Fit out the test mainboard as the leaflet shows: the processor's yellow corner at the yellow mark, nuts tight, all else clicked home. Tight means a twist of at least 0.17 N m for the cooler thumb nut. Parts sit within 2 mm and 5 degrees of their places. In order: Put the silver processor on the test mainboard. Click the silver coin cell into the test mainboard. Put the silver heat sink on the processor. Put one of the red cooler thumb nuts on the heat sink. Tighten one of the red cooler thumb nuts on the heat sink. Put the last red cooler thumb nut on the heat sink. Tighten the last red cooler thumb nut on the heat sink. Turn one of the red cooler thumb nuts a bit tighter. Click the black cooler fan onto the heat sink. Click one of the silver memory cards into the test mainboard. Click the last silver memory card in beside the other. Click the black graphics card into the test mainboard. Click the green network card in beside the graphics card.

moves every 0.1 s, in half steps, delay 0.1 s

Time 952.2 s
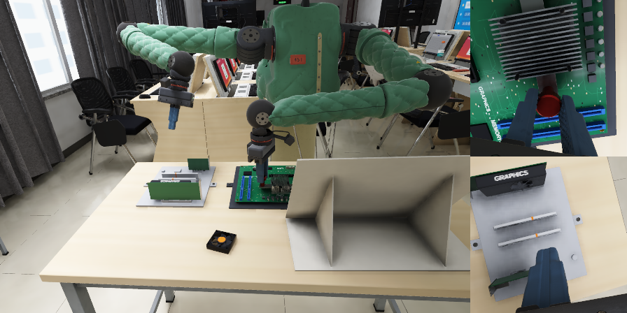C526 R438580483478592467403481513000e381506604 L513617453500600499436500423023e638550464

L500496504502612499500
L500496504502614499500
L500496504502616499500
L502496504502614499500
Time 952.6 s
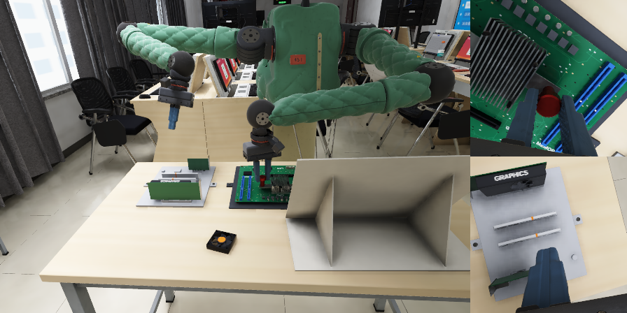C526 R438580483478592467403481513000e381506604 L513617453500600499400500493023e638545463

L502496504502616499500
L502496504502614499500
L502496504501612497500
L502496504501612497500
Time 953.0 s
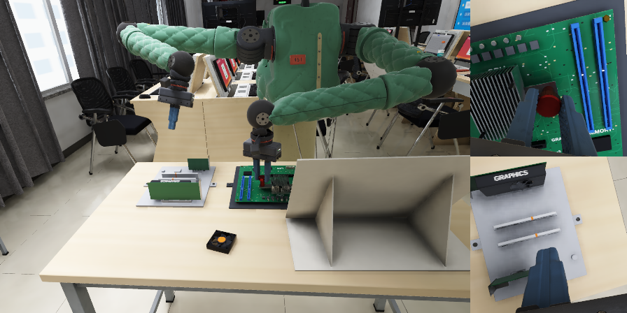C526 R438580483478592467403481513000e381506604 L512617453500600500427500568023e637541463

L502496504500604500500
L502496504500568500500
L502496504500526500500
hold
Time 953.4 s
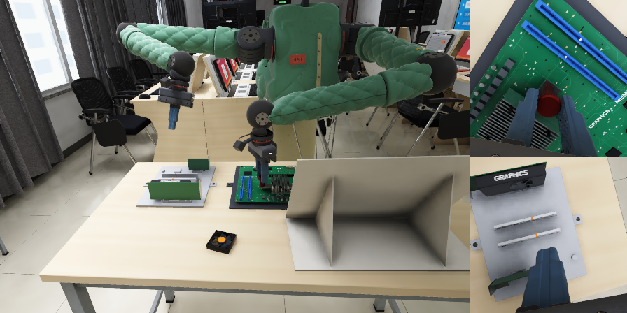C526 R438580483478592467403481513000e381506604 L512617453500600500469500595023e637539462

hold
L502496504500500500510
L502496504500500500508
hold
hold
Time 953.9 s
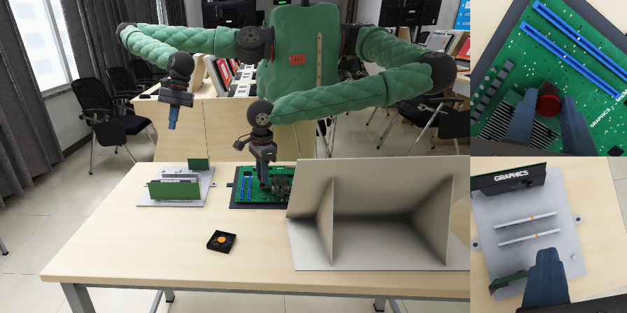C526 R438580483478592467403481513000e381506604 L512617453500600500469500595031e637539462

L503496501500492500500
L503496501500454500500
L503496501500412500500e490524503
L504498503500390500500
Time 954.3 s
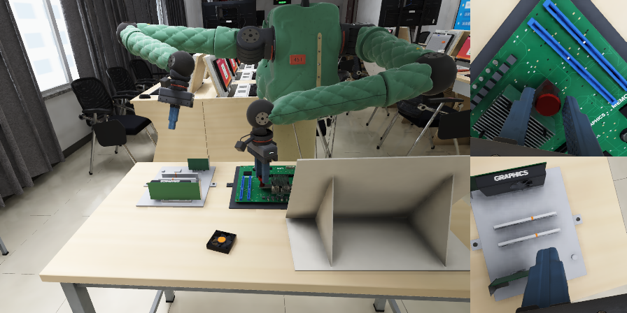C526 R438580483478592467403481513000e381506604 L513616453500600500441500581031e637540463

L502498504500388500500
L501496502498388501500
L501496502498388501500
L503498501500388500500
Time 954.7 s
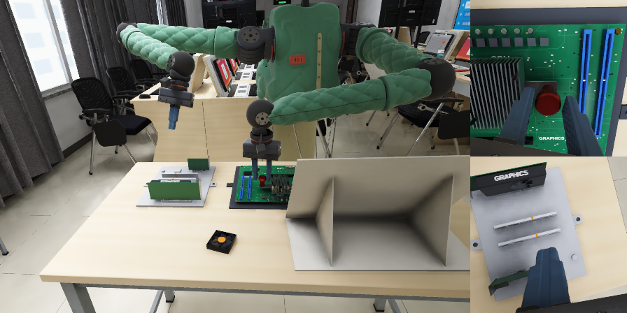C526 R438580483478592467403481513000e381506604 L513616453500600500401500513031e638544463

L503498501500388500500
L503498501500384500500
L502496504498386501500
L502496504498386501500e492534506
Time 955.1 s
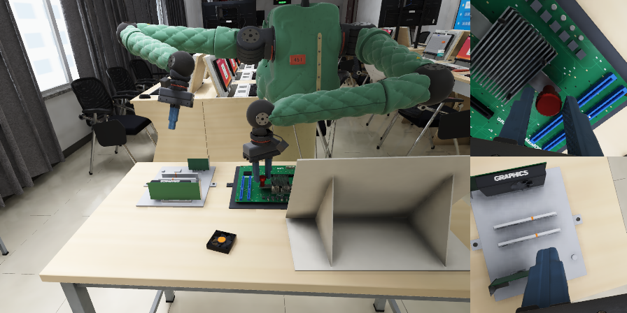C526 R438580483478592467403481513000e381506604 L513617453501600500422500437031e638548464

L501496502498388501500
L503498501500388500500
L503496501500388500500
L502498504500386500500
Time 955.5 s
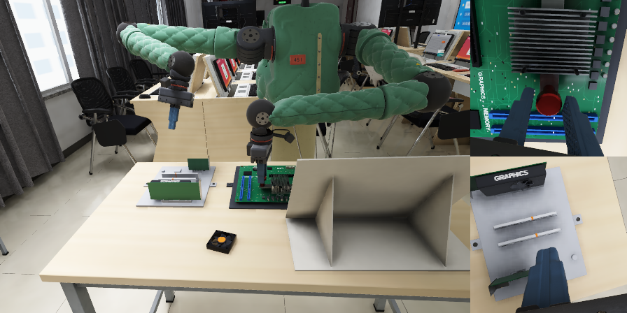C526 R438580483478592467403481513000e381506604 L513616453500600500492500400031e638554465

L502498504498386501500
L501496502498388501500
L503498501500386500500
L503498501500388500500
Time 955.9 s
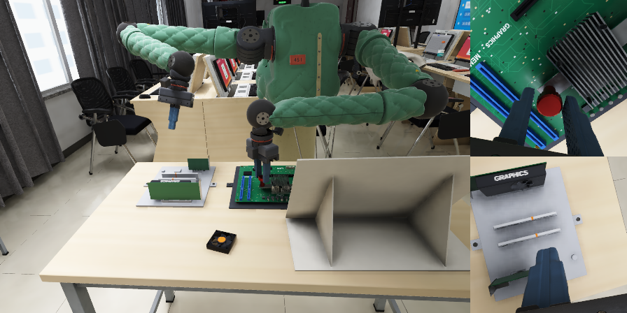C526 R438580483478592467403481513000e381506604 L513616453500600500567500426031e638560466

L501498502500386500500e487544513
L502498504499388498500
L501496502497386499500
L501496502497386499500
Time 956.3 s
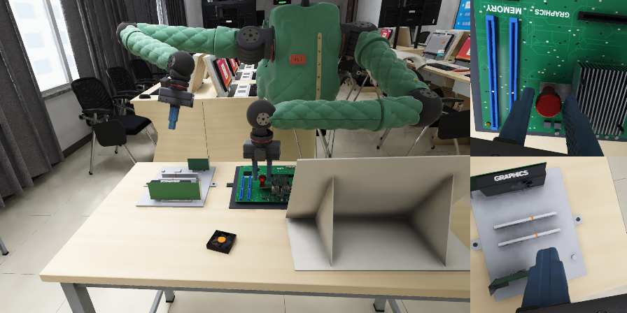C526 R438580483478592467403481513000e381506604 L513616453501600500600499497031e638568469

L502498504498392501500
L501498502500430500500
L501498502500472500500
L501496502
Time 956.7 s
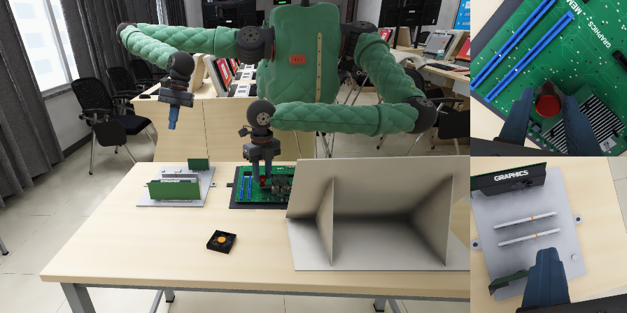C526 R438580483478592467403481513000e380506604 L513617453501600500588499547031e637573471

L502496504500500500469
L504496503500502500500
L503496501
hold
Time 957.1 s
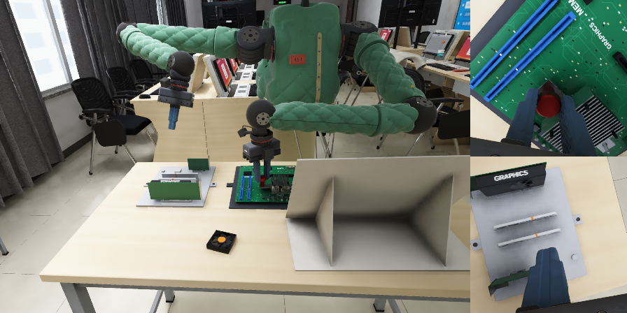C526 R438580483478592467403481513000e380506604 L513617453501600500589499546024e637573471

L503496501500508500500
L503496501500544500500
L503496501500586500500
L503496501500610500500
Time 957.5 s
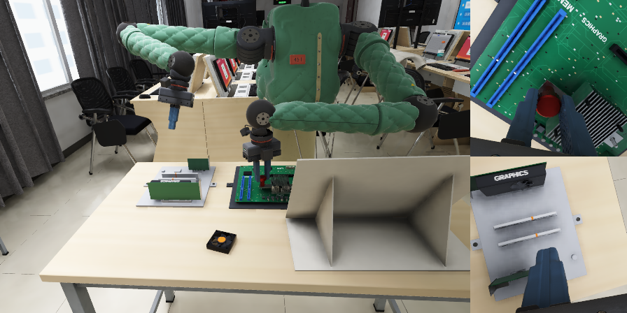C526 R438580483477592467403481513000e380506604 L513617453501600500598499519023e637570470

L501496502500616500500
L501496502500616500500
L501496502500614500500
L501496502500614500500
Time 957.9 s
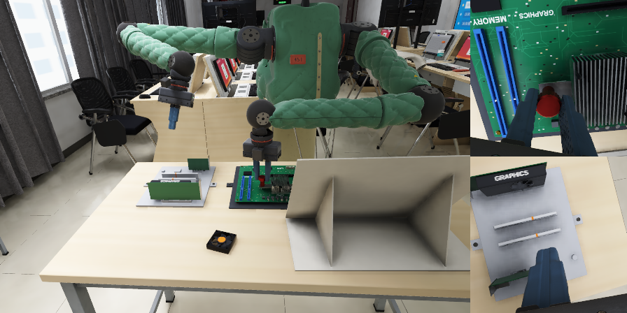C526 R438580483477592467403481513000e381506603 L513617453501600500580499440023e638561467

L501496502500612500500e490478494
L501496502500614500500
L501496502502616499500
L499496503502614499500
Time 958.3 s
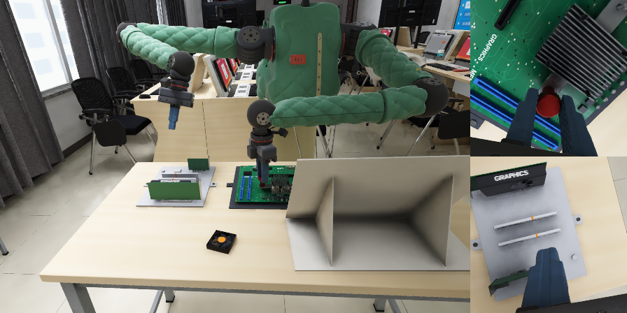C526 R438580483478592467403481513000e381506604 L513617453501600500512499401024e638556465

L499496503502614499500
L499496503500612500500
L500496504500614500500
L500496504502614499500
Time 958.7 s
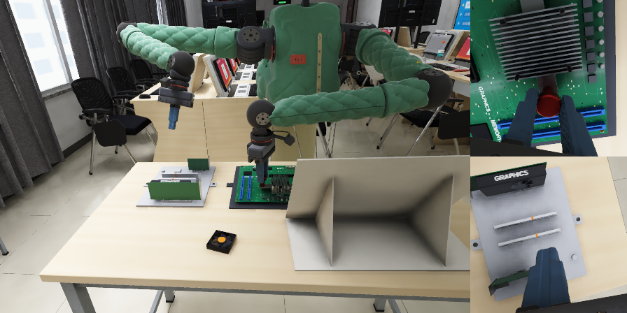C526 R438580483478592467403481513000e381506604 L513617453501600499437500422023e638550464

L500496504502616499500
L500496504502616499500
L500496504502614499500
L501496506502614499500
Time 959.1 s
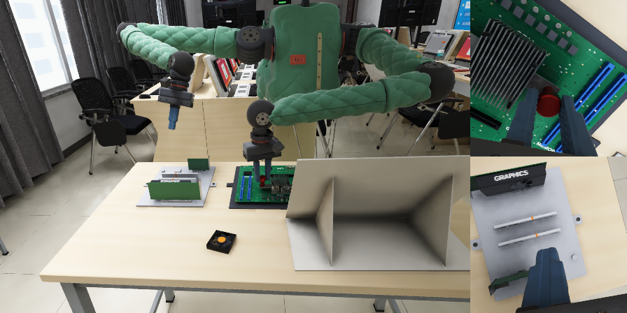C526 R438580483478592467403481513000e381506604 L513617453500600499400500493023e638545463

L501496506502614499500
L503496505502612499500
L503496505501612497500
L503496505501614497500
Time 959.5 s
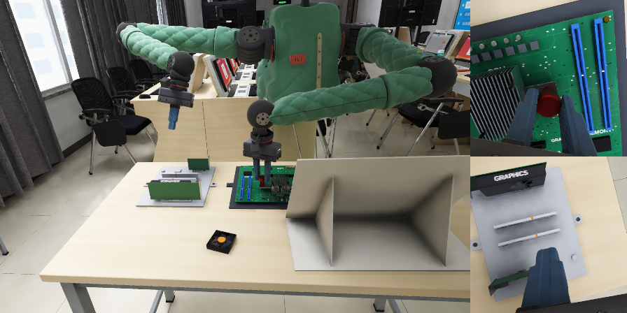C526 R438580483478592467403481513000e381506604 L512617453500600499426500568023e637541463

L503496505501608497500
L503496505501570497500
hold
hold
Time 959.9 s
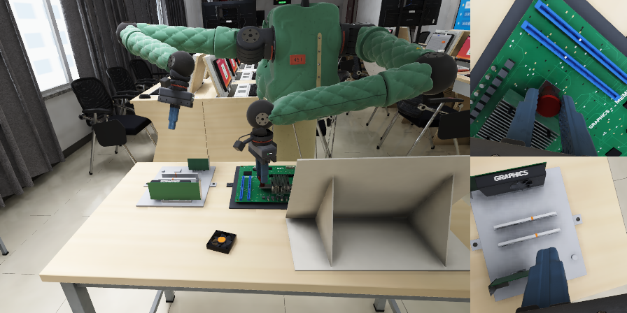C526 R438580483478592467403481513000e381506604 L512617453500600500469500595023e637539462

L504494503500500500500
hold
hold
L502494504500500500513
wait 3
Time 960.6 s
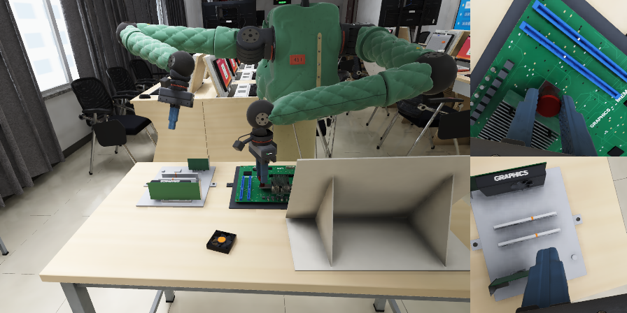C526 R438580483478592467403481513000e381506604 L512617453500600500469500595035e637538462

L504494503
L507474501
L513448500496498502500
L538438497490492507500
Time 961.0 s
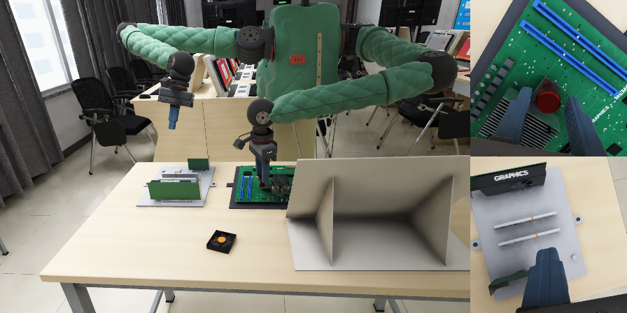C526 R438580483478592467403481513000e381506604 L513613453500600500469500595036e639536462

L565444492482488513500
L580454490477484520500e605488509
L576468492475484521508e600500513
L575478490473484522500
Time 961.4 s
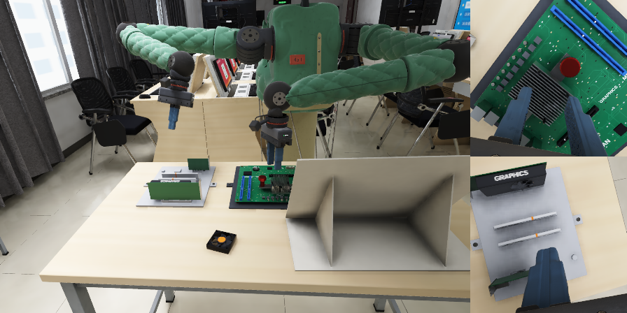C526 R438580483478592467403481513000e381506604 L526603451490598486460509591036e659531464

L579480488472484520500
L590482489474482520500
L602486490478482515500
L608490493489480510500
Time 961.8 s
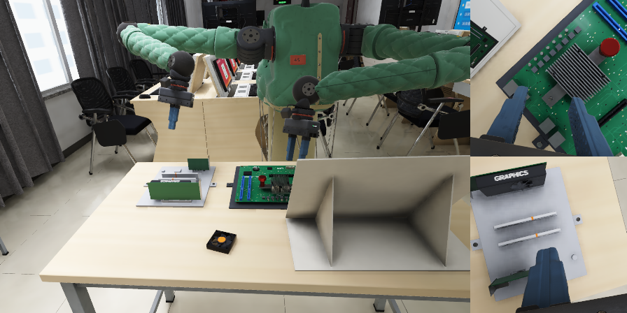C526 R438580483478592467403481513000e381506604 L543600449479592466447519583044e683531470

L611494494497480504500
L615498493503478501500
L613504494506478499500
L611508499515480495500
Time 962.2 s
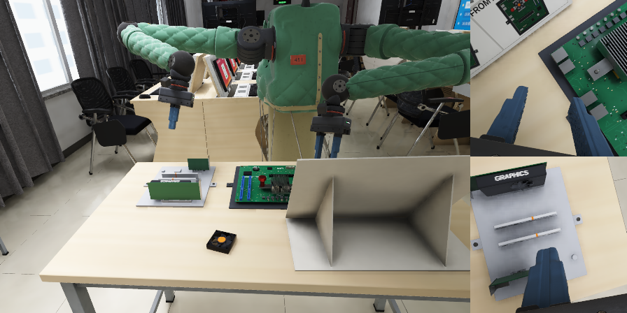C526 R438580483478592467403481513000e381506604 L566599447482590461435519574044e703531479

L610512502524480490500
L599512502530482488500
L591516504532482489500
L585520505533484490500
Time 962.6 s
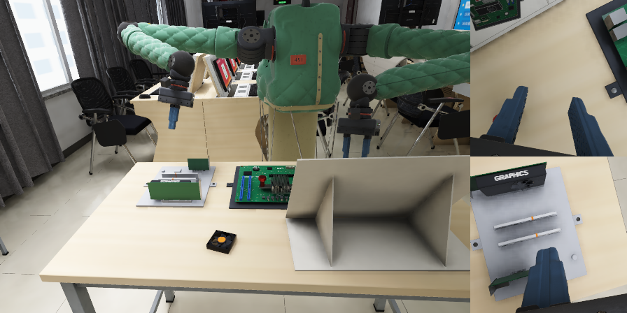C526 R438580483478592467403481513000e381506604 L587602447492597475427512567044e715530487

L585526505533484490500
L578534504528486493500
L566542503522488494500
L544540503512492496500
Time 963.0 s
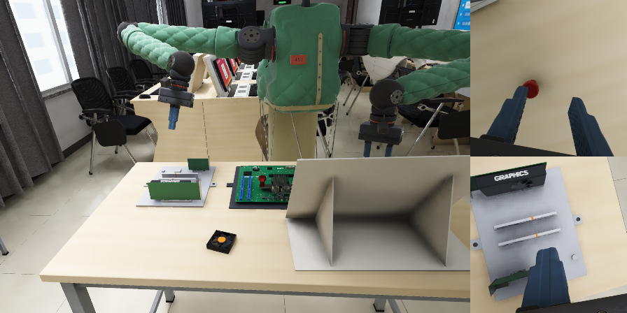C526 R438580483478592467403481513000e381506604 L604608447499600496420502560044e722533493

L521530501505496497500
L507516501
hold
hold
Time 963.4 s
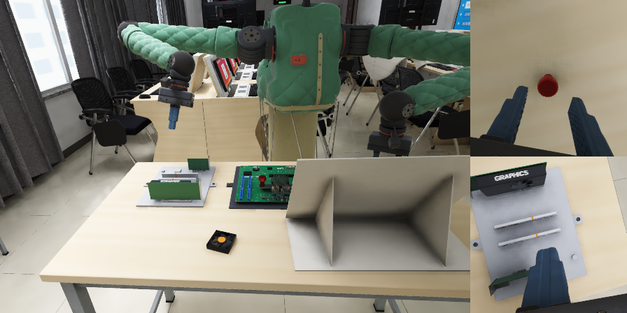C526 R438580483478592467403481513000e381506604 L608614447501600500418501558044e722535493

hold
L504512503e493504495
L504528503501502502500e494514496
L503536501e494520496
